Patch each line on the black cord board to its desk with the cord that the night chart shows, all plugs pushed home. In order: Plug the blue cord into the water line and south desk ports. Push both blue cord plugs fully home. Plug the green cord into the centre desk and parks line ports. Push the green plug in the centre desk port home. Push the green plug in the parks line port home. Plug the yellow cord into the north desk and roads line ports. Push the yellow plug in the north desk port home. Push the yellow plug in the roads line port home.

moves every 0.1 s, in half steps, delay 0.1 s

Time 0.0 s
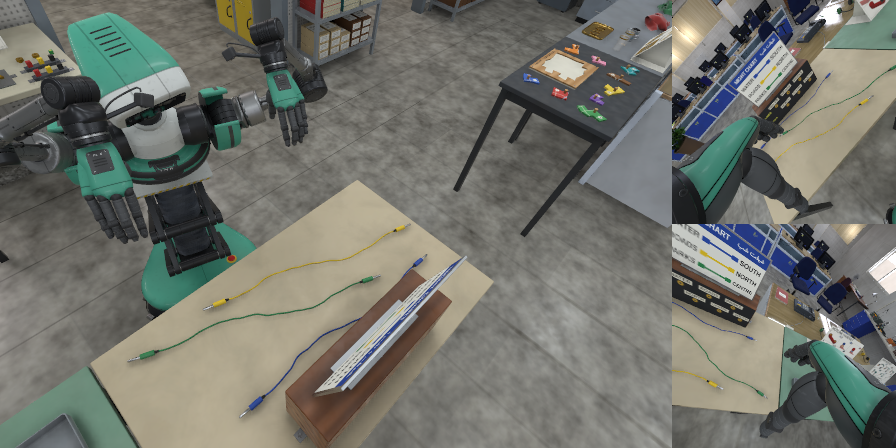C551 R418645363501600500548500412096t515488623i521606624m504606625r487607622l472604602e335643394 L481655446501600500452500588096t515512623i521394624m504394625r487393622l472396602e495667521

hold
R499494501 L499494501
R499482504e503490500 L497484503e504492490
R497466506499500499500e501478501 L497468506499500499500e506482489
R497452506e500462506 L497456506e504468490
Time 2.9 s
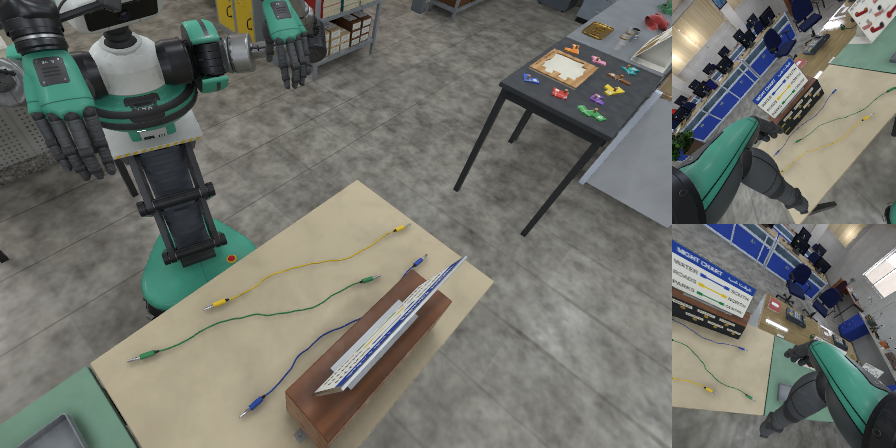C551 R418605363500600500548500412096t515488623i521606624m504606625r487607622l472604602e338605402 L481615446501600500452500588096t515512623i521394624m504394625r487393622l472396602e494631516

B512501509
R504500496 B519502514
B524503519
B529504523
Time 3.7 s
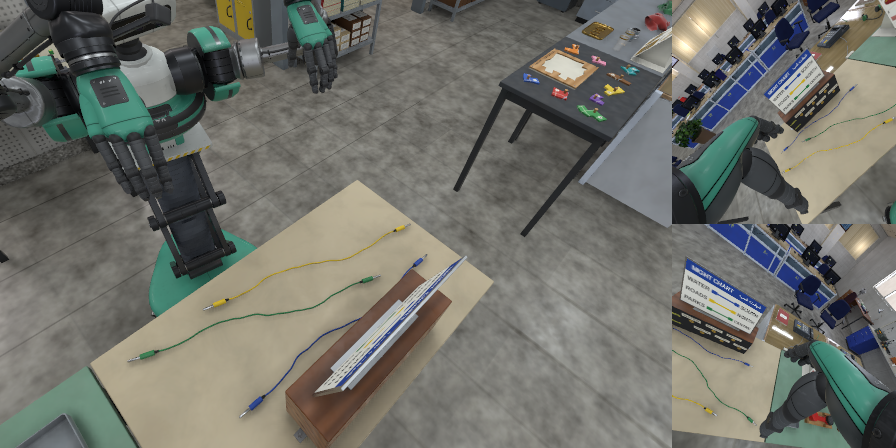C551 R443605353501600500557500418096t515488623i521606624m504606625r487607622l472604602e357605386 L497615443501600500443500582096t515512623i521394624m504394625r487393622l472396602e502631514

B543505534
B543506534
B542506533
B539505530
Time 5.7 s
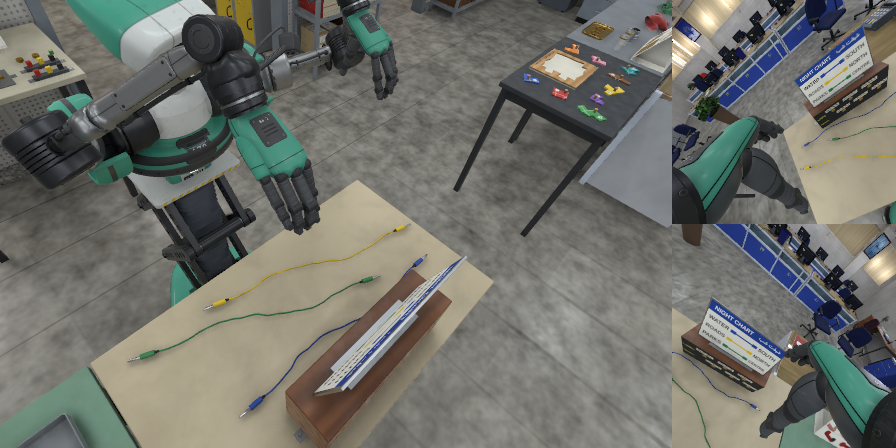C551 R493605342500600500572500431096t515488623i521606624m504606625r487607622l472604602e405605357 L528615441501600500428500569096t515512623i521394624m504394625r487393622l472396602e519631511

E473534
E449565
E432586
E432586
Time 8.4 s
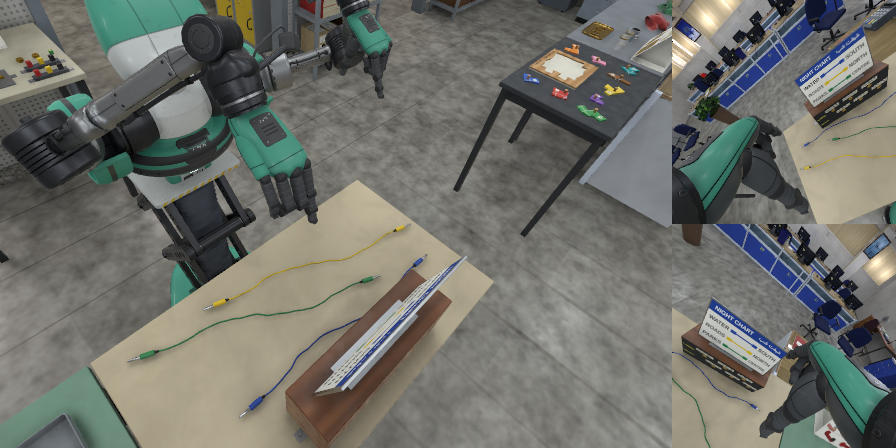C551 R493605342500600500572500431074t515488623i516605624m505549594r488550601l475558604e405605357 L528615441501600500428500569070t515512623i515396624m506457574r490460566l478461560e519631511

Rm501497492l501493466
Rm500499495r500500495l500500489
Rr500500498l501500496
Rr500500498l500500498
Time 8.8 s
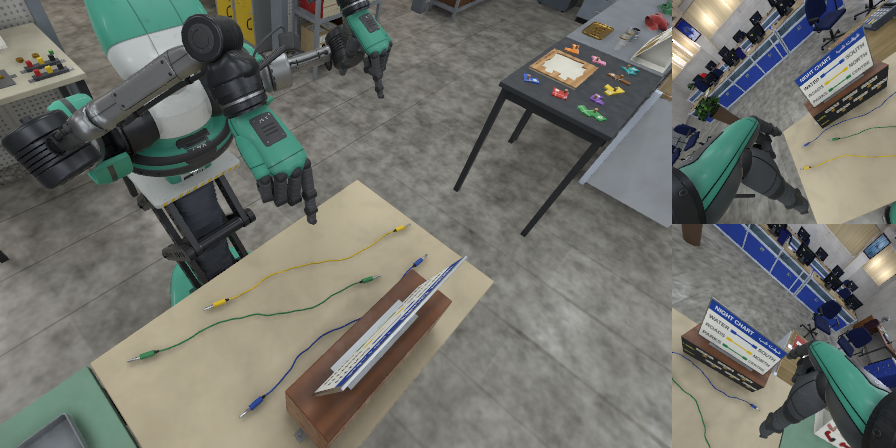C551 R493605342500600500572500431072t515488623i515605624m506543577r490539569l478539562e405605357 L528615441501600500428500569070t515512623i515396624m506457574r490460566l478461560e519631511

Rl500500498
Rr500500498l500500499
Rr500501499
Rr500501499
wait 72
R501502501501500499500
R507508504507498496500
R517518508514496491500
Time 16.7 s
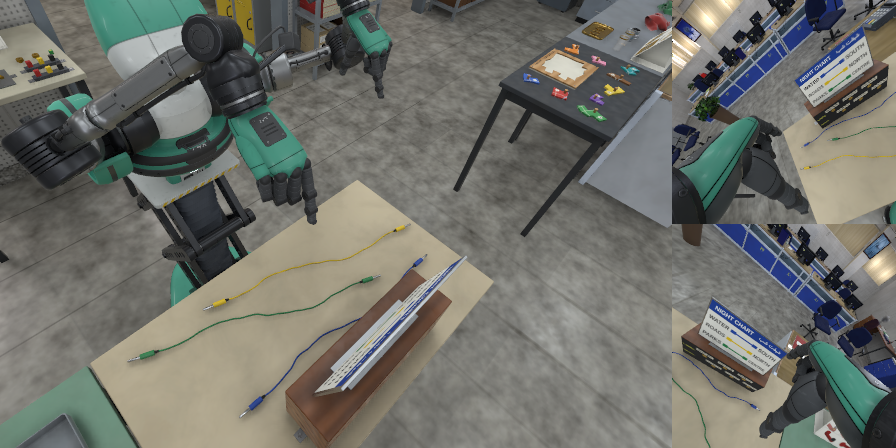C551 R493605342501600501572500431072t515488623i515605624m506544574r490540566l479539560e405605356 L528615441501600500428500569070t515512623i515396624m506457574r490460566l478461560e519631511

R526526514520496485500
R534532522528494480500
R539536529538494475500
R542538535549496472500e488548466
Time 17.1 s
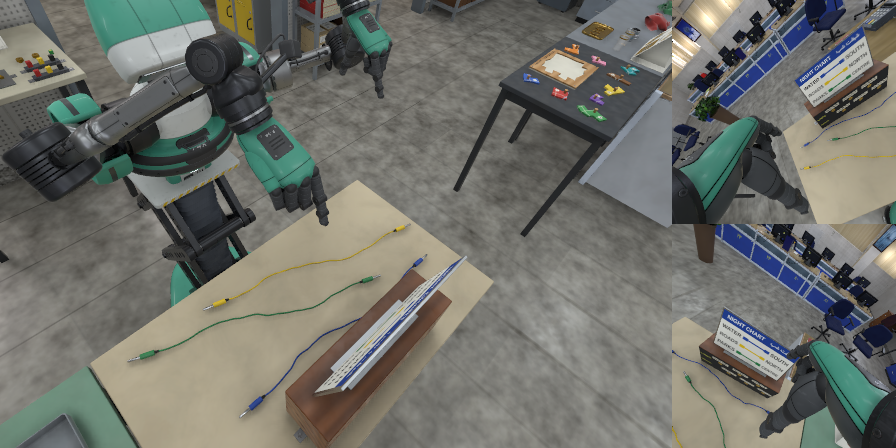C551 R498610346510599513574502433072t515488623i515605624m506544574r490540566l479539560e404609353 L528615441501600500428500569070t515512623i515396624m506457574r490460566l478461560e519631511

R539534540559498468500e484554462
R535526545570500465500e477568458
R528516546580502463500e474574458
R519504541590506464500
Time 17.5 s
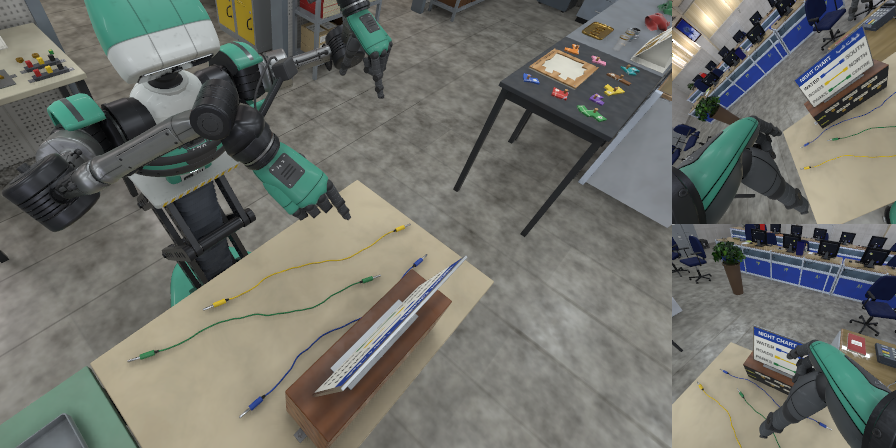C551 R506615353526586544577509436072t515488623i515605624m506544574r490540566l479539560e402620346 L528615441501600500428500569070t515512623i515396624m506457574r490460566l478461560e519631511

R506490531600510465500
R490472516608512468500
R476462496617514471500
R463458472624514475500
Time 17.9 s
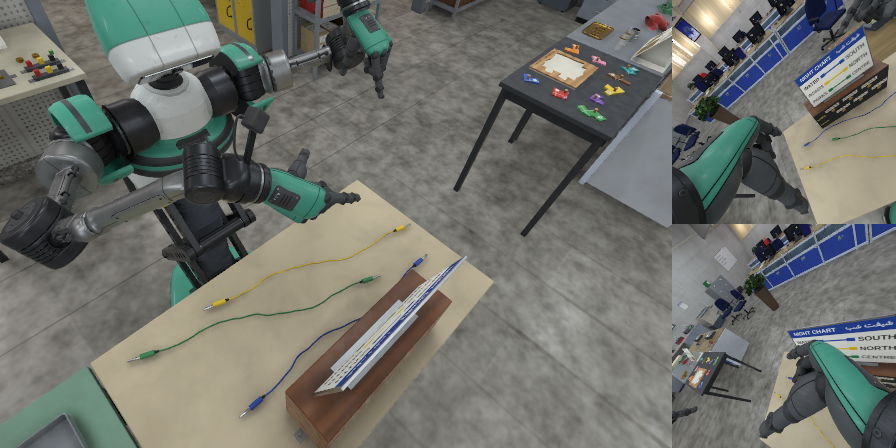C551 R509612363546528584578532447072t515488623i515605624m506544574r490540566l479539560e395637338 L528615441501600500428500569070t515512623i515396624m506457574r490460566l478461560e520631511

R451460447628514479500
R438468423631514482500
R429480407634514485500
R421498394636514489500
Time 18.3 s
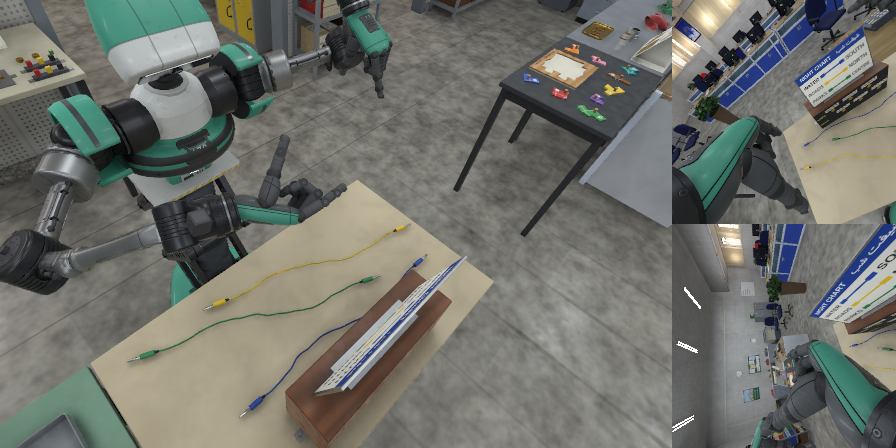C551 R502602356553458574580552472072t515488623i515605624m506544574r490540566l479539560e381655335 L528615441501600500428500569070t515512623i515396624m506457574r490460566l478461560e520631511

R419518389634512490500
R416542391631512490500
R417566398629514490500
R420584413624516492500
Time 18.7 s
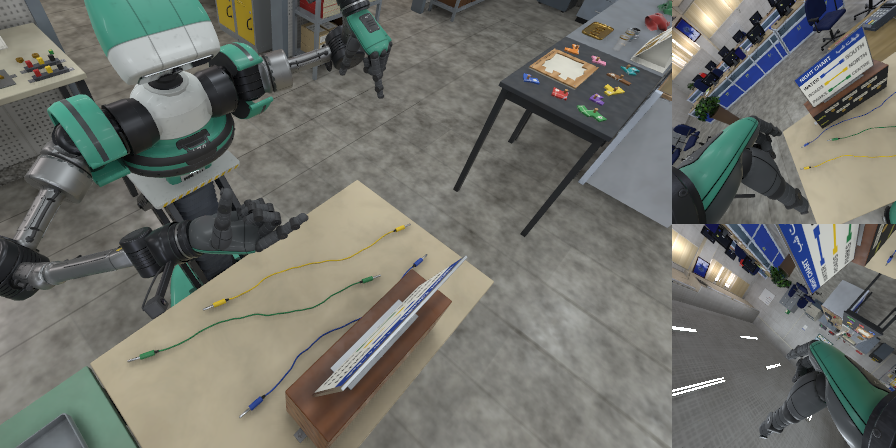C551 R485603329551414496584550520072t515488623i515605624m506544574r490540566l479539560e363665338 L528615441501600500428500569070t515512623i515396624m506457574r490460566l478461560e520631511

R426604429620516493500e419506530
R435622449619518495500e430494527
R447640466617522496500e450492521
R463656481616524498500e473498513
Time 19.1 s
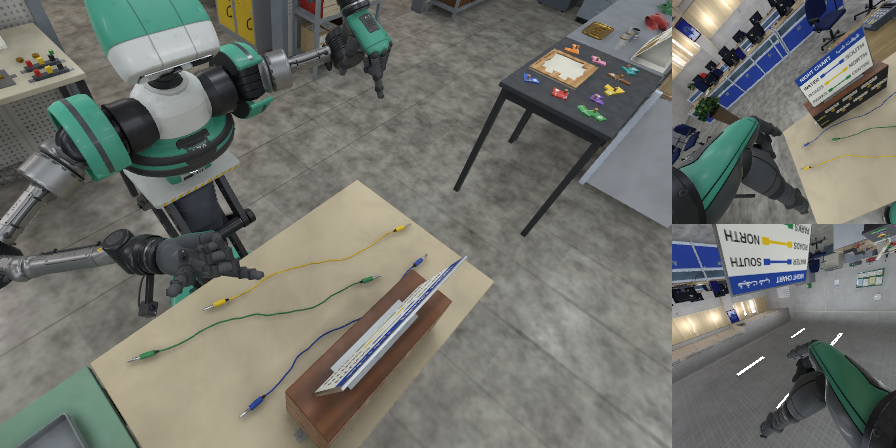C551 R470624311544446429589519541072t515488623i515605624m506544574r490540566l479539560e346667344 L528615441501600500428500569070t515512623i515396624m506457574r490460566l478461560e519631511

R473664496609528499500e492506506
R478664509602530501500e506508500
R476658525592532505500e513510496
R472642535581534508500e517508494
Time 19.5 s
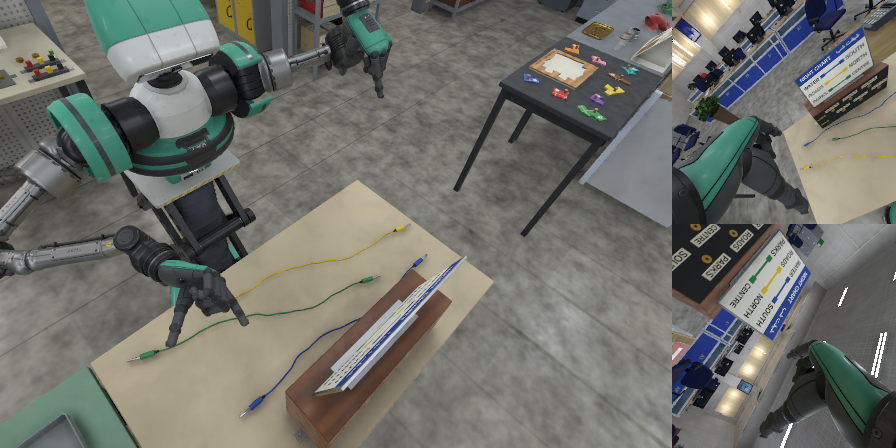C551 R463658309529511405596490528072t515488623i515605624m506544574r490540566l479539560e343667345 L528615441501600500428500569070t515512623i515396624m506457574r490460566l478461560e519631511

R467626543571534510500e515508495
R464608546560532510500e511508497
R464592546550528512500e510508498
R467574540540524513500e508506497
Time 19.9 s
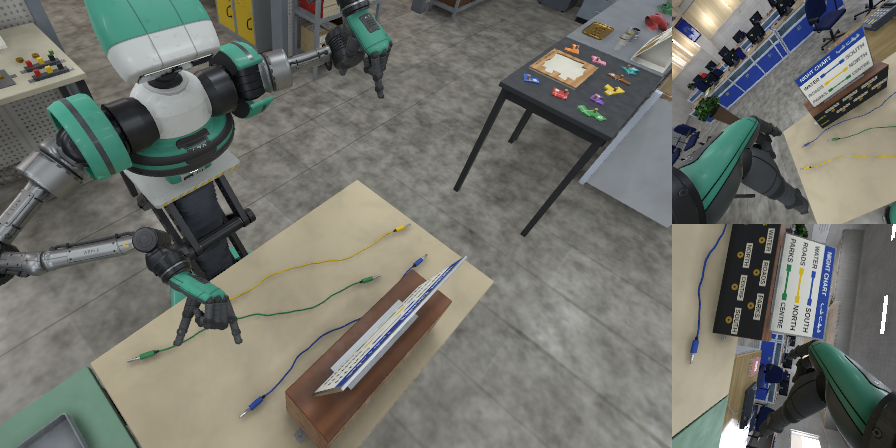C551 R456686317506558419599489499072t515488623i515605624m506544574r490540566l479539560e345669345 L528615441501600500428500569070t515512623i515396624m506457574r490460566l478461560e519631511

R470558535530520512500e508504497
R477542527521516509500e506504497
R483526520514510505500
R492512511509506503500
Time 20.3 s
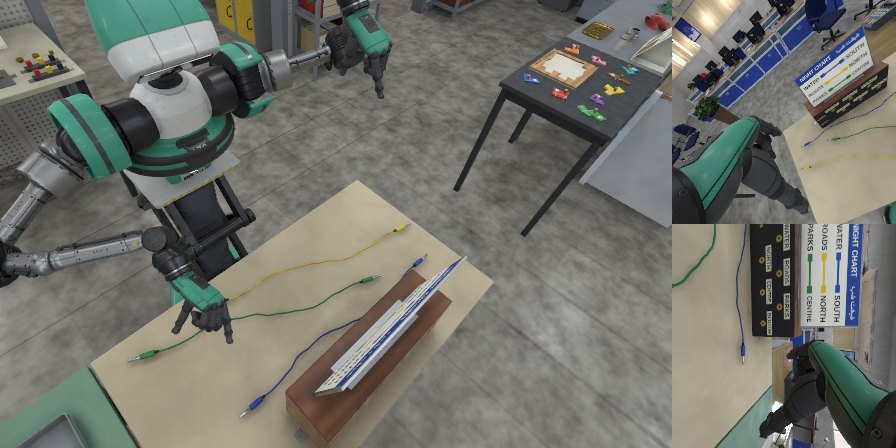C551 R449700324490574434599498483072t515488623i515605624m506544574r490540566l479539560e347670344 L528615441501600501428500569070t515512623i515396624m506457574r490460566l478461560e519631511

hold
hold
hold
hold
hold
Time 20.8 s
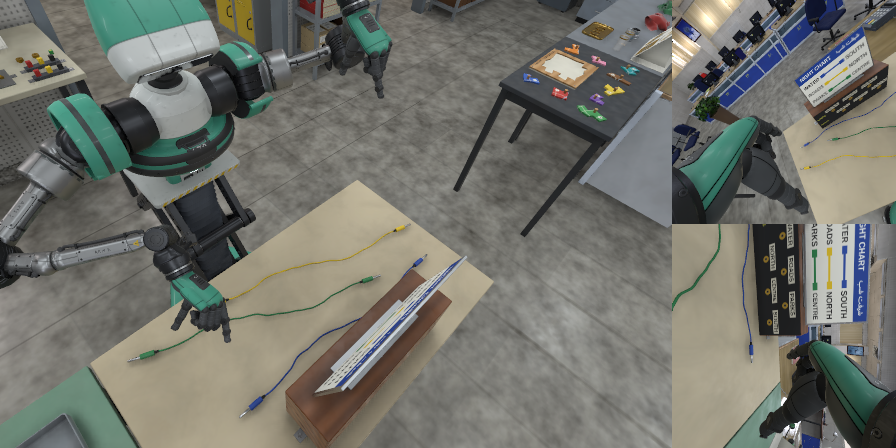C551 R448702326488577437598500481072t515488623i515605624m506544574r490540566l479539560e347670344 L528615441501600500428500569070t515512623i515396624m506457574r490460566l478461560e519631511

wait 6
R503504497500502500500t500503501i500492502 L508520494503500497500t500497501i500503501e496502513
R508508494500504500500t500508502i500486502 L521542487506500494500t500492501i500508501e495508520
R515514490500508500500t500511501i500484501 L536568479508500491500t500489501i500512501e496522524
R520520488500512500500t500511501i500488500 L545584474510502490500t500488501i500510500e498526520
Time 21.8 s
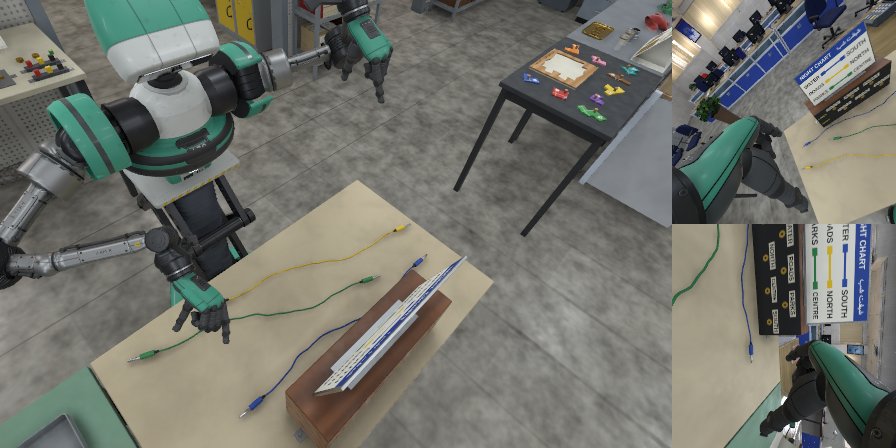C551 R448702325487577437598500480065t515491624i515598625m506544574r490540566l479539560e348671344 L530619440503600502428500569065t515509624i515400626m506457574r490460566l478461560e519631513

R525526485500514500500t500510500i500490500 L550594471511502488500t500488500e499528516
R528528482500516500500t500510500i500488500 L550594471511500488500t500488500i500506499
R531530480500516500500t500510500i500488500 L549596472511500488500t500489500i500510500
R532532481499516501500t500510500i500489500 L547596471510502487500t500489500i500511500
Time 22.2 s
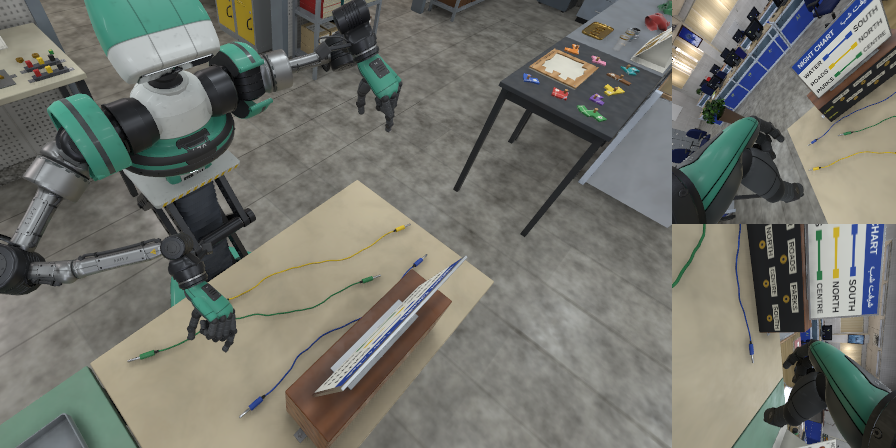C551 R453707323481577439596500470043t515504625i515582626m506544574r490540566l479539560e356677344 L539636435510599510429500570044t515494625i515411626m506457574r490460566l478461560e519637516

R532532481499518501500t500509500i500495500 L549596469511502486500t500490500i500511500
R532532481500518500500t500509500i500496500 L549596469511500486500t500491500i500511500
R532530478500518500500t500509500 L549598469512500487500t500493500i500506500
R532532478499516499500t500502499i500494499 L550598471511500488500t500498500i500504500
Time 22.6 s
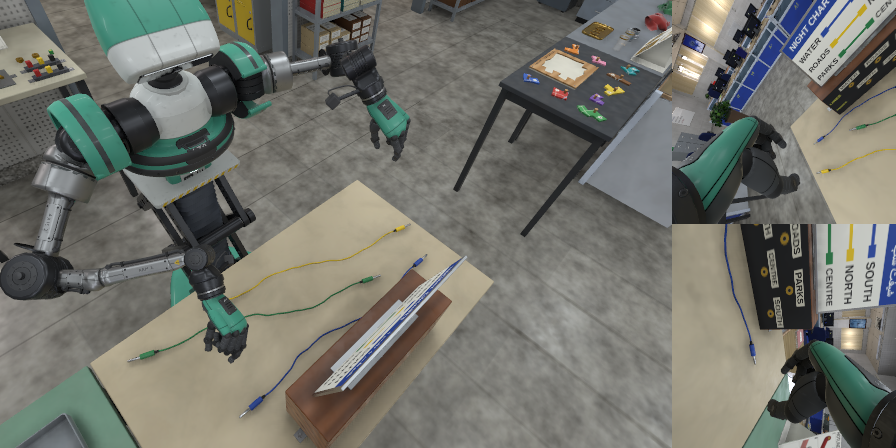C551 R459714319473577442591501459027t515516625i515573626m506543574r490540566l479539560e366684345 L550656429519597518429500571025t515481625i515425626m506457574r490460566l478461560e520642515

R531532480499516499500t501515497i502482496m500500498r500500498l500501498 L550596471510502487500t500501500
R531532480499516499500t500503500i499500500m500500501r500500499l500501500 L549596472511502486500t500496499i500508499m500500499r500499499
R532532478500514500500t500511498i500494498m500500499r500500499l500500499 L547596471511502486500t500498500i500501500m500499500r500499500
R529532478500512500500t499496501i498510502m500500501r500500501l501500501 L549598469511500486500
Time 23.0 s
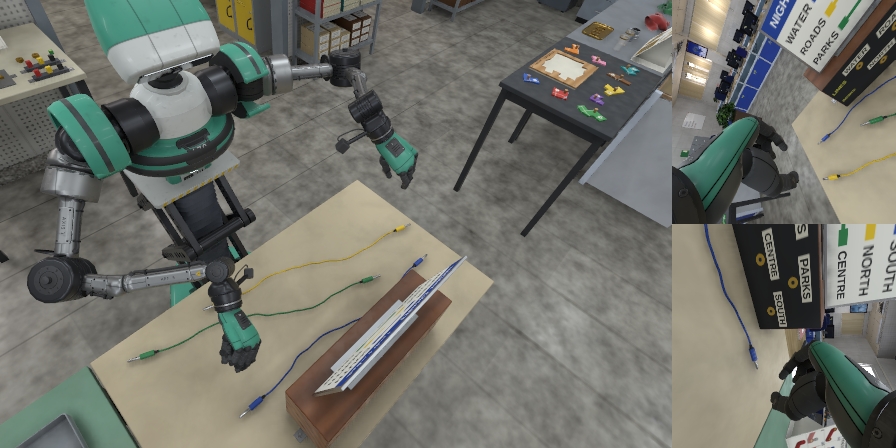C551 R465720314467577445586500448010t516527623i516561624m506543573r490540565l478539559e376688347 L560675424527593526430500571020t515479625i516430626m506457574r490460566l478461560e522647511

R525530480500510500500i499506501 L550598468510500487500m500500501r500500501
R521526484499508499500 L550598471511500486500i499499500
R520524485 L550596471511502486500
R520522485500504500500i500501500 L550596471511502486500e506528448
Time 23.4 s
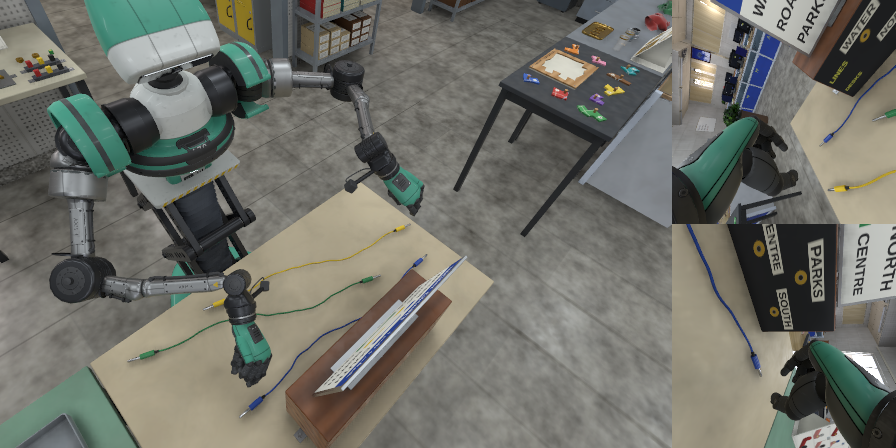C551 R470726311463577448582501442017t515525624i515569625m506543574r490540566l479539560e383690349 L569692419533588533430500572019t515477625i516430626m506456574r490460566l478461560e523654504

R518522484 L549596469510502487500e503528448
R518524484500502500500 L549596469510500487500e500532442
R517526486 L546596472510500487500e496538441
R517524486 L541592475508500489500e493538441
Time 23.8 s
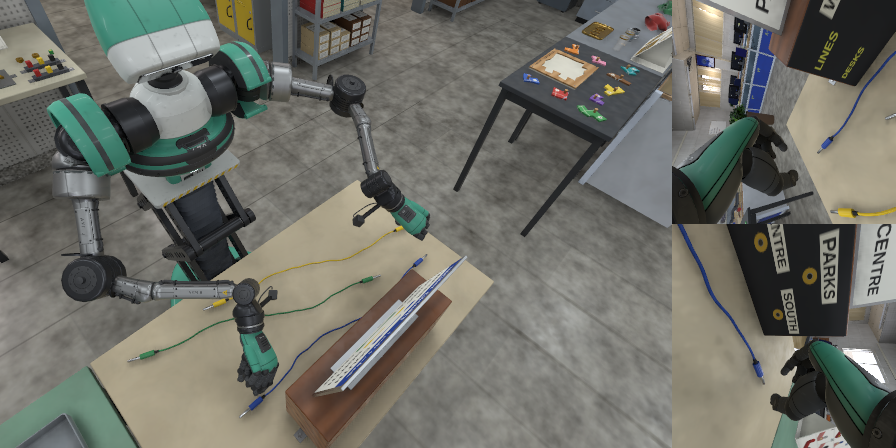C551 R474731307461577449580501440019t515523624i515570625m506543574r490540566l479539560e388691351 L580714413542581541431499572019t515477625i515430626m506457574r490460566l478461560e524660493

R517522486499500499500 L532584481e492534451
R515522487 L525574485501502496500
R513516490 L518562490
R508510494 L514548491500500497500
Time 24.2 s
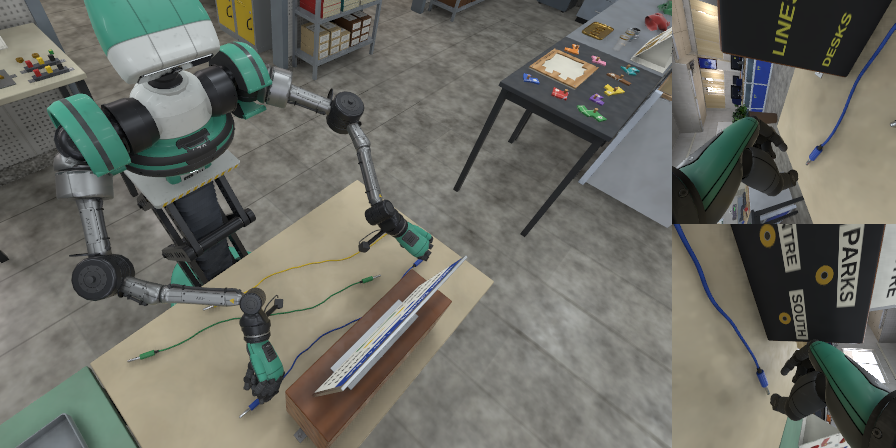C551 R477736305461577449580500440019t515523624i515570625m506543574r490540566l479539560e392692352 L587729409545577544431499573019t515477625i515430626m506457574r490460566l478461560e523667482

R504504496 L507528496
L503510497
hold
hold
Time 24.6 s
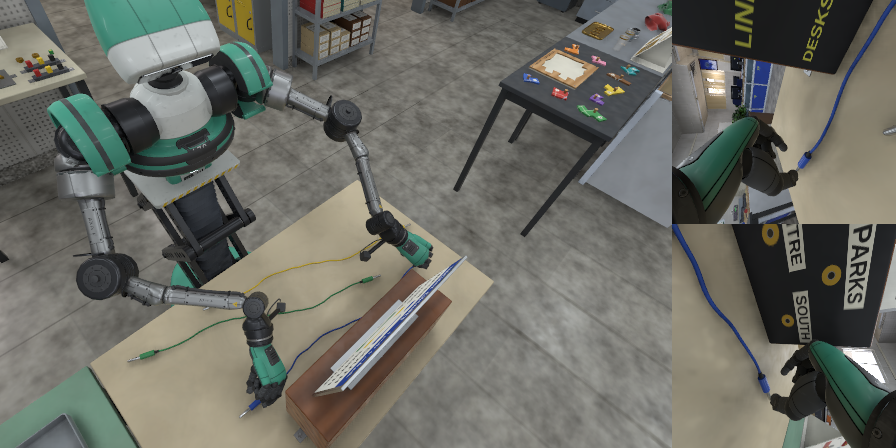C551 R479738303461577449580500440019t515523624i515570625m506543574r490540566l479539560e394692353 L589738408547576544432499573019t515477625i515430626m506457574r490460566l478461560e521670479

hold
R497516497500496500500 L506516506500502500500
R496532493500492500500 L512530511500504500500
R496538493 L509538511500504500500
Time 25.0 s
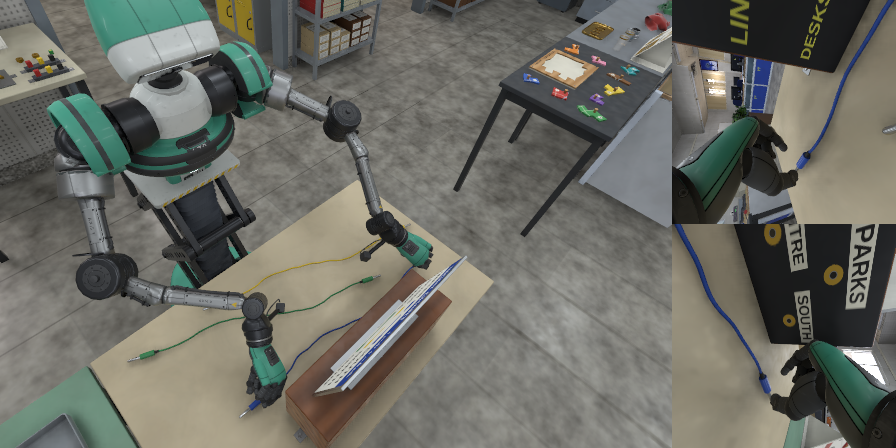C551 R478740303462577448581500441019t515523624i515570625m506543574r490540566l479539560e393692353 L590740409547576544432499573019t515477625i515430626m506457574r490460566l478461560e521670479

R498530496e500500500 L504532504
R500526500 L500528500
R500518500 L500520500
L499510501
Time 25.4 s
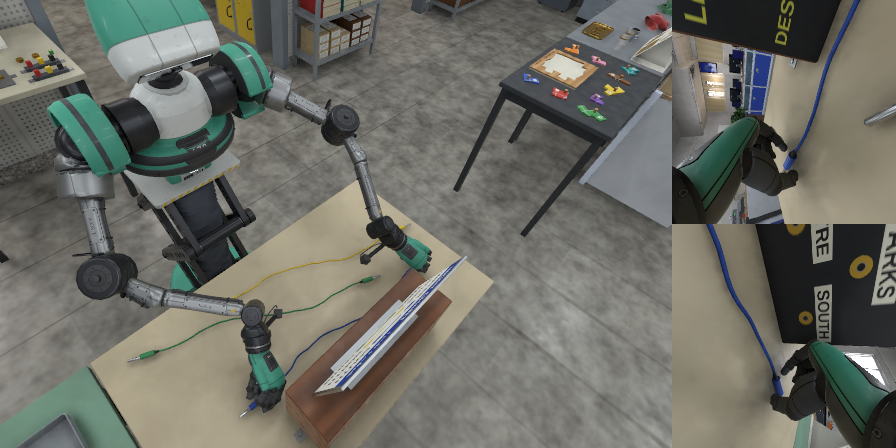C551 R478746302463577447582500443019t515523624i515570625m506543574r490540566l479539560e393693353 L591746409548576543433500574019t515477625i515430626m506457574r490460566l478461560e520673478

R499506501 L500508503
Rt501500500
Lt502500500
hold
R500504500t501505500i500495500 L501506501t502494500i501507500
R500502500 L501502501
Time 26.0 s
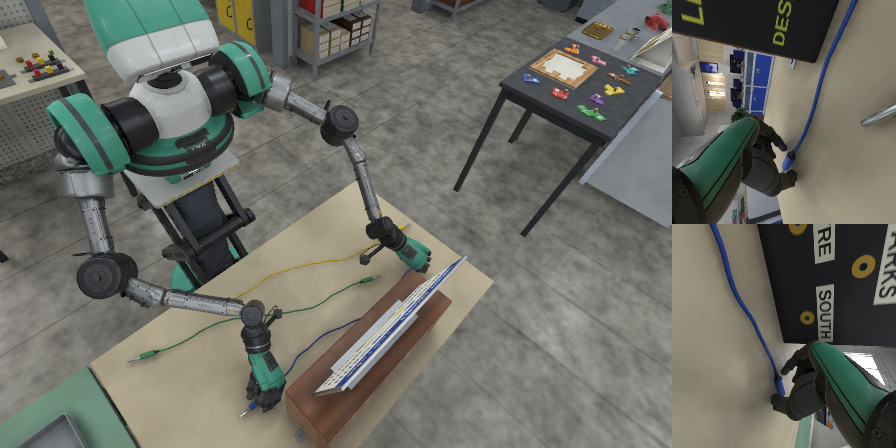C551 R478746302463577447582499443019t514524624i515571625m506543574r490540566l479539560e393693353 L591746409548576543433500574019t514477624i514429626m506457574r490460566l478461560e520674477

R500500500i501494500
Rt501504500i501493500 L500502503t501495500i501508499
Rt501504500i501493500 Lt501495500i501508500
Ri501493499
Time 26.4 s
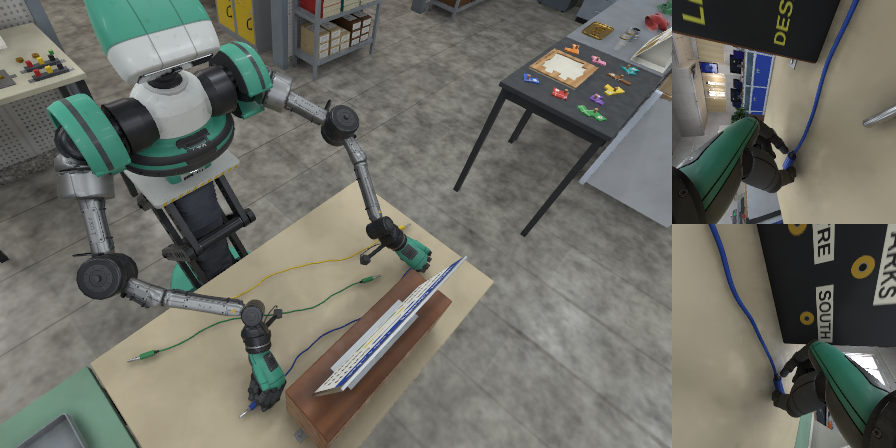C551 R478746302463577447582500443012t515529624i515567626m506543574r490540566l479539560e393693353 L591746409548576543433500574011t514472625i515435626m506457574r490460566l478461560e520674478

Rt500503500i501492499 Lt501495500i501507500
Rt500504500i501493499 Lt500495500i501509499
Lt500495500i501510499
Rt500502500i501494500 Lt500497499i501507498
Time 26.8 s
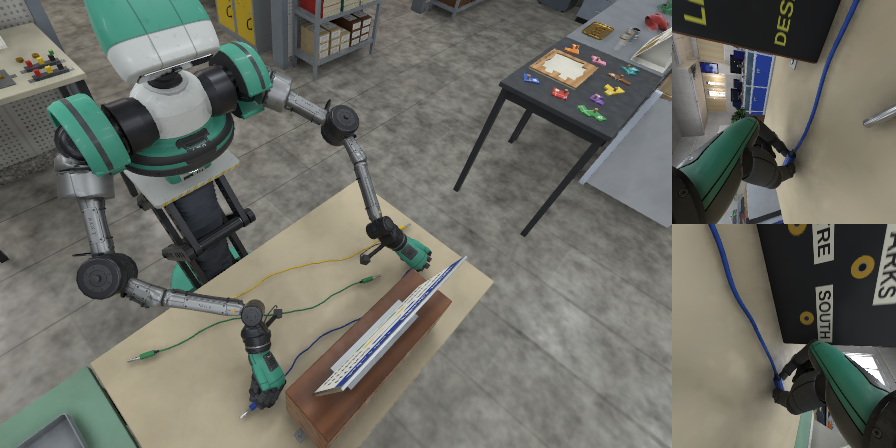C551 R478746302463577447582500443004t515533624i516560626m506543574r490540566l479539560e393693353 L591746409548577543433500574002t515467625i515441627m506457574r490460566l478461560e520673478

Rt501504499i501495499r500500499 Lt501492497i502511496m500500498r500500498l501499499
Rt501509497i502490496m500500497r500500497l500500498 Lt502486495i503515494m500500497r500500497l501500497
Rt502514495i503486494 Lt503482494i503514494m500500497l501500497
R500500500t501513495m500500497r500500497l501500497 L499500501m500500497r500500497l501500497
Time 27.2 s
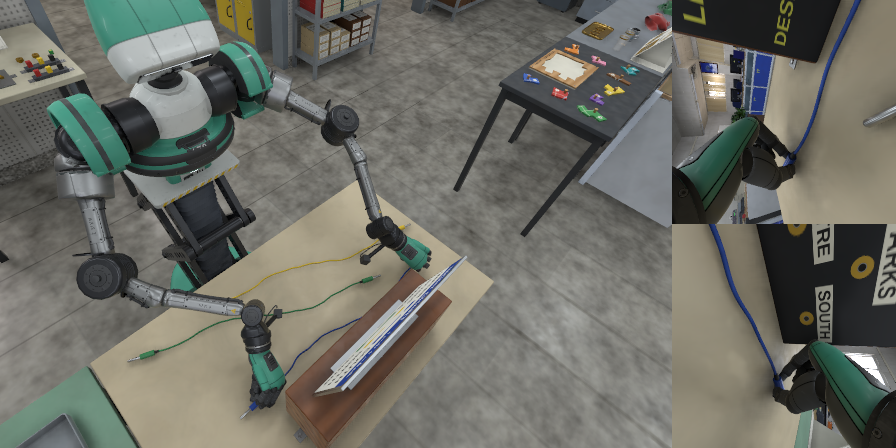C551 R478746302463577447582500443002t515534624i516558625m506544573r490540565l479539559e393693353 L591746409548577543433500574002t515467625i516444627m506457572r490460564l479461558e520673478

R500482500501498501500t501514495i502486495m500500497r500500497 L499486501500502500500i502515494m500500497r500500497l501500497
R500464503501496501500t501513496m500500497r500500497l501500498 L497466500500504500500t502485495i502516494m500500497r500500497
R499454504500486500500t501511497i501488496m500500497r500500497l500500498 L491444497500512500500t502488496i502514495m500500497r500500497l500500498
R499458510500476500500t501507498i501493498m500500497r500500497l500500498 L480436492500522500500t501492498i502509497m500500497r500500497l500500498e515464539
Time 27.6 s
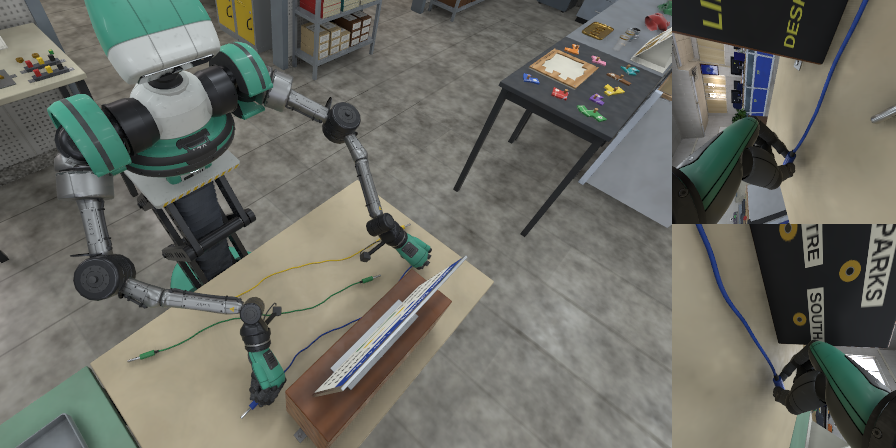C551 R478741302464577447583501444002t515534624i516557625m506544569r490540561l479539556e392692352 L591742409549576542435500576001t515466624i516443626m506457569r491460561l480461555e521672480

R499464513500466500500t501506499i501495499m500500497l500500498 L471434489500530500500t501493498i501508497m500500497l500499498
R500468514500462500500m500500497r500501498l500501498 L466434487500536500500t501491498i501509497m500500497r499499498
R500474514500462500500t501508498i501494498m500501498 L464438485500538500500t501489497i501511496m500499498l500499499
R499474516501462499500t501509497i501492497m500501498l500501499 L466440484500540500500t501488496i501512496m500499498l500499499
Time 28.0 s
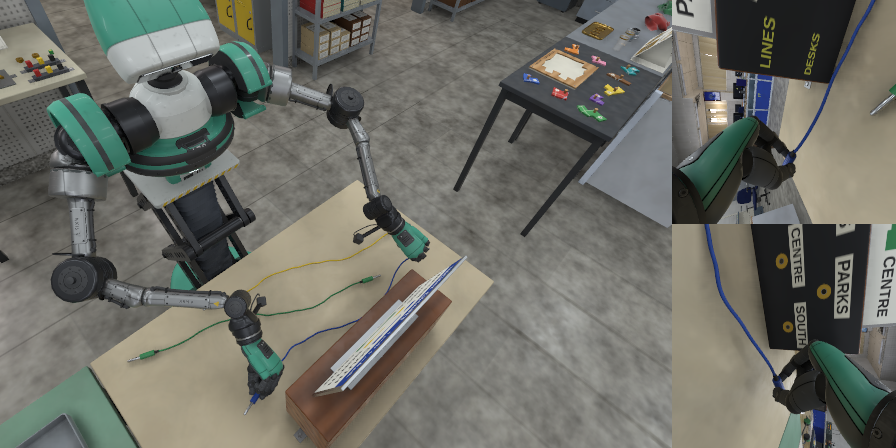C551 R479734305477576439594500465003t515533624i516558626m506544565r490540558l479540553e384689349 L585729407557576531453500588002t515467625i516443626m506456565r490460558l479460552e523665489

R500478517501460499500t501507498i501493498r500501499l500501499 L460450481499540501500t502486495i502514495r500499499
R500482520501460499500t501509497i501492497 L453460477499540501500t502485495i503515495l500499499
R502488524500460500500t501510497i501491497m500500499r500501499l500501499 L446474473500538500500i503516494m500500499r500499499
R502492524500462500500t502512496i502489496r499501499 L440484470500538500500t501485495r500499499
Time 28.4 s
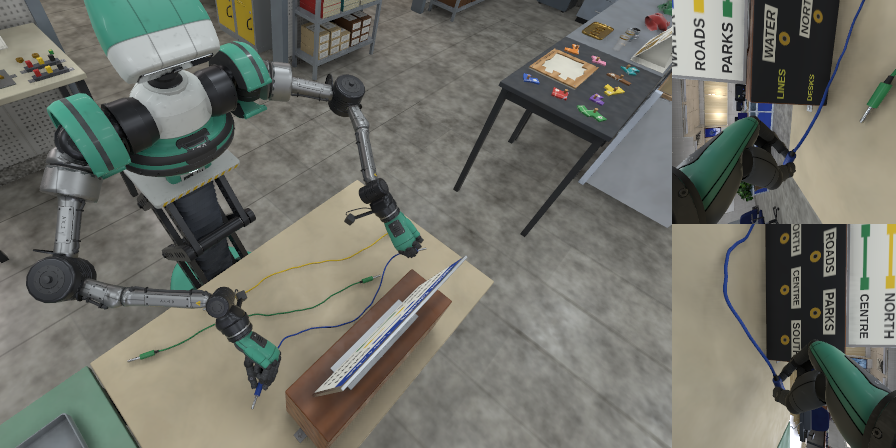C551 R480730308495576436600500492003t515534624i516558625m506545564r490541557l478541552e375686346 L577720402563576514478500598001t516466624i516443626m506455564r490459557l478459551e524661497

R503496525500460500500t501510497i501491497m500500499 L436492469501538501500t501487496i501514495e502486507
R503496525503460500500t502512497i502490497r499501499l500500499 L436494466500540500500t501486496i502515495r500499499
R503498525503460500500t502513496i502488496r500501499 L434494465500540500500t501485495i502516494
R503496525501460499500t502514495i502487495 L433496466499538501500
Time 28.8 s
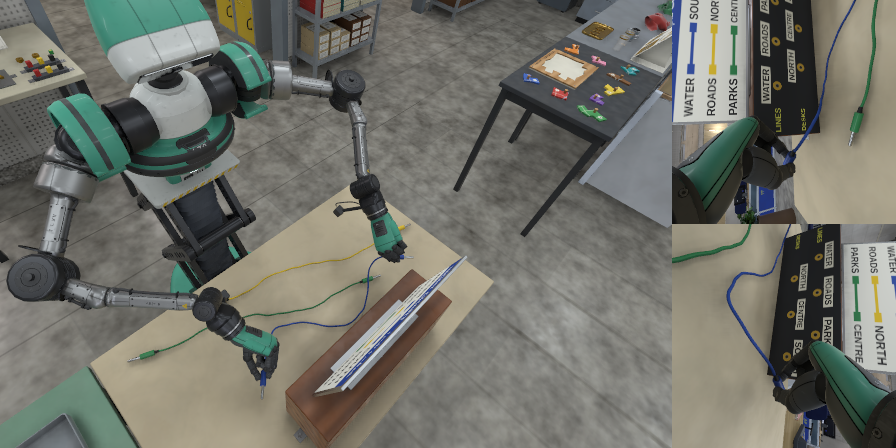C551 R481729313512577437598500520002t515534624i516558625m506545563r490542556l478542551e369682344 L564718394565576497505500600002t516466624i516443626m506455563r490458556l478458551e524658500

R503498528500460500500i502486495 L434496465499538501500t501487496i502513495
R505494527500460500500 L436498466499538501500t501489497i502512496
R506496525501462501500i502487495 L436496466500540500500t501493498i501507498
R503496523503462500500 L436496466500540500500t501491498i501508498m500500501r500500501
